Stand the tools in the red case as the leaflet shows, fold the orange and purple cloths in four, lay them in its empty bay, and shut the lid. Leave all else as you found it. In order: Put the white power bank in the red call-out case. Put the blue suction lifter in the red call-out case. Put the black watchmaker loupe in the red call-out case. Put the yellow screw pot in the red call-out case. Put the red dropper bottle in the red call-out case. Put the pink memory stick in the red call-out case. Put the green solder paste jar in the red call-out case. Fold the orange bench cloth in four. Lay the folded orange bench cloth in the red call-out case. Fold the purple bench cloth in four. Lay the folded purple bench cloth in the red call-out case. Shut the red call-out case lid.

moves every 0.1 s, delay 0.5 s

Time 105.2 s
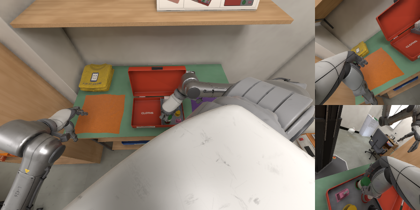C560 R513657321500600501420501440024t515530634i526571635m506571635r489547560e614594315 L410628298500600500507500400104t509510633i525388635m506387635r489387631e387621201 E460560

Rt500514496
R500500499t500514496
Rt499513496m501495499
Rt499513496
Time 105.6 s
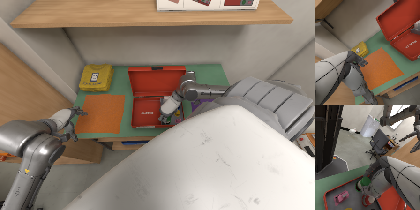C560 R513657321500600501420500440024t515530634i526571635m506571635r489547560e614594315 L410628298500600500507500400104t509510633i525388635m506387635r489387631e387621201 E460560

Rt499513496
Rt499514496m500494498
Rt499514497
R501502499t499513497
R501504499t499514497
R500505499t499514496
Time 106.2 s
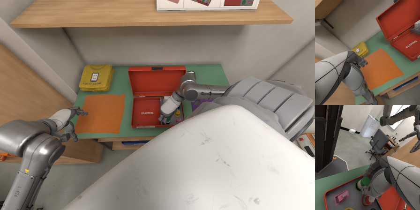C560 R513658321500600501420500440025t515530634i526571635m507571636r489547560e614594315 L410628298500600500507500400104t509510633i525388635m506387635r489387631e387621201 E460560

R500504499t499514496
R500504499t499514496
R500505499t499514496
R500505499t499514496
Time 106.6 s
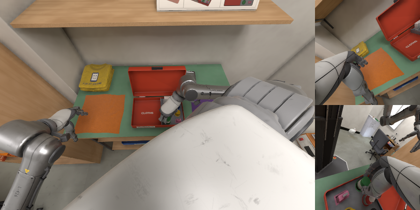C560 R513659321500600501420500440025t515530634i526571635m507571636r489547560e614594314 L410628298500600500507500400104t509510633i525388635m506387635r489387631e387621201 E460560

R500504499t499513496
R500504498t499513496
R500505498t499514496
R500505499t499514497
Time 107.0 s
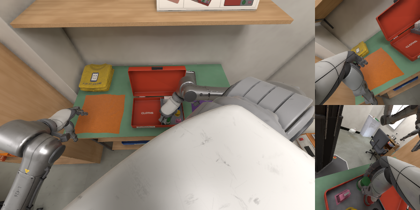C560 R513661321500600501420500440024t515530634i526571635m507571636r489547560e613596314 L410628298500600500507500400104t509510633i525388635m506387635r489387631e387621201 E460560

Rt499514497
Rt499514497
Rt499514496
Rt499514496
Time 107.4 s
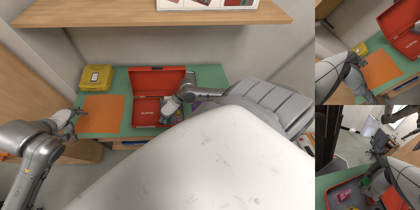C560 R513664321500600501420500440025t515530634i526571635m507571636r489547560e613597313 L410628298500600500507500400104t509510633i525388635m506387635r489387631e387621201 E460560

Rt499514496
Rt499513496i498491498 Lr500502500
Rt499513496 Lr499521500
Rt499514496 Li501500500r499555485
Rt499514496 Lr500563458
Rt499514496 Lr501544444
Rt499514496 Lr502515457
Rt499514496 Lr501502481
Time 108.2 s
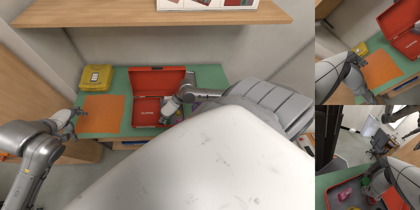C560 R513664321500600501420500440025t515530634i526571636m507571635r489547560e612597313 L410628298500600500507500400104t509510633i525388635m506387635r489388631e387621201 E460560

Rt499514496 Lr501500494
Rt499511497i499494498m500496498 Lt501496501i500502501m500502500r500500498
Rt500504499i500498499m500499499 L499500500t501493501i500506501m500505500
Rt500499500i500501500m500501500 L498500501500501500500t501491500i500509500m500508500
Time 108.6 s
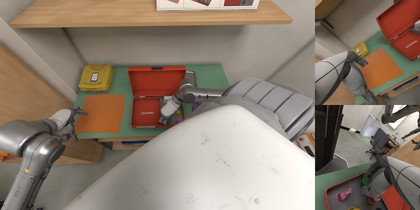C560 R513664321500600501420500440025t515530634i525571636m507571635r489547560e612597313 L410628298500600500507500400104t509510633i526388635m506387635r488457583e387621201 E460560

R500498498 L496502503t502490500i500508499m500510500
R500496499t500499500i500501500m500501500 L494503504500501500500t502490500i500505498m500511500
R500492499i500501500m500501500 L492504506500502500500t502490500i500505499m500511500
R499486501t500498500i500503500m500503500 L491505507t502490500i500507500m500511500
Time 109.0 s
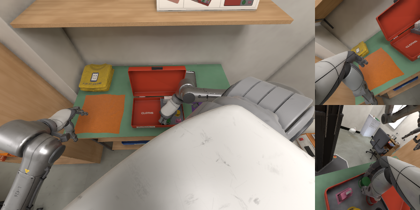C560 R513664321500600501420500440025t515530634i525571635m507571635r489547560e612597313 L410628298500600500507500400103t509508634i526389635m506388635r489457571e387621201 E460560

R498479507499503501500t499494500i500506500m500507500r500499503 L490506508501501500500t502489500i500510500m500511500
R497474515499506501500t499495500m500506500r500497507e501490509 L490506509501502500500t502490500i500511500m500511500
R493475529498511501500i500503500r500497507e498494510 L490506510500502500500t502490500i500511500m500511500
R490481541498516501500r500498507 L489506510500501500500t500498500i500511500m500505500
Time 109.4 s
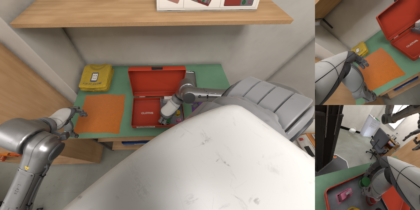C560 R513663321500600501420500440029t515528634i526573636m507572635r489547560e613596313 L408630301500600499505499400079t511495634i526400635m506401635r489457571e386620202 E460560

R489489546498518501500 L489506511500502500500t500498500i500505500m500504500
R488495543498518501500r500500503 L489506510t500498500i500504500
R485498534499518501500 L489506510501501500500i500502500
R483499525500519501500r500500501 L489506510501501499500t500497500i500503500m500502500
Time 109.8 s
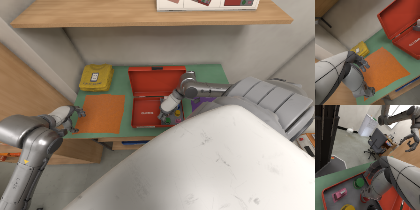C560 R512654327499600499416499446039t514523634i526579636m507579635r489545565e613592317 L404633305500600499502499400053t513482634i526412635m506415635r489457571e385619203 E460560

R481499516501519501500 L489505510500501500500t500500501i500501500m501501500
R479499510501519501500 L489505510500501500500t500497500i500501500m500502500
R478500506501519500500e479532489 L489505510t500499500i500499500m500499500
R477499503501519500500e476534487 L489505511t500500499m500499500
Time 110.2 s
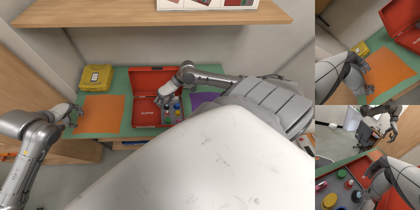C560 R506650346497600496405496470040t514523634i526579636m507579635r489544570e609595321 L399636310500600499500499400042t514479634i526420635m506421635r489457571e383617205 E460560

R476499500501519500500e473534486 L489505511t500501500
R475499498501518500500e470534485 L489505511500501500500
R475499496501518500500 L490505511
R475500495501519499500 L490504511501500501500
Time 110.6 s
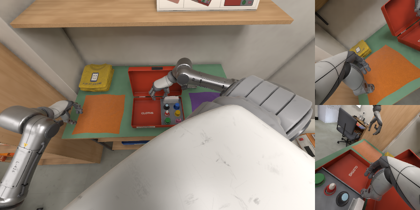C560 R498650353495600497400495498040t514523634i526579636m507579635r489544571e602606318 L394638315501600499498499400038t514477634i526422635m507422635r489457571e382616209 E460560

R474499494501519499500 L490504512
R474499492501519499500 L490504512
R474499491501518499500 L490504512
R474499490501518499500 L490504512
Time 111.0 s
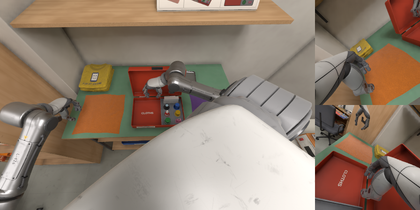C560 R487650354495600498404495526040t514523634i526579636m507579635r489544571e590620312 L390641321501600498497498400040t514477634i526421635m507421635r489457571e381614213 E460560

R474499490501518499500 L491505512
R474499489500519499500 L491506511
R474499489500519499500 L491506511500499501500
R473500489500518499500 L491507510
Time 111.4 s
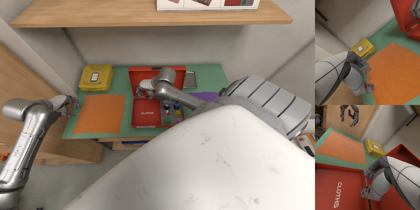C560 R477650352496600500415496552040t514523634i526579636m507579635r489544571e573632305 L385643326501600499497499400040t514477634i526421635m507421635r489457571e381613217 E460560

R473500490500518499500e461504499 L493508510
R474500490500518499500e469498512 L494508509
R475501490500518499500e471496518 L495508507
R474502490499519499500e467495516 L496508505
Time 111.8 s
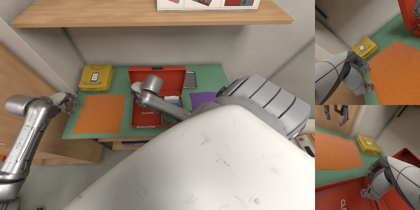C560 R465650349497600501433497574040t514523634i526579636m507579635r489544571e554639297 L381646332501600499498499400040t514477634i526421635m507421635r489457571e381612222 E460560

R474502490499519499500e462496505 L498508503
R475503490499518499500 L498507503
R476505490499517500500 L499507502
R477507491500516500500 L500506501
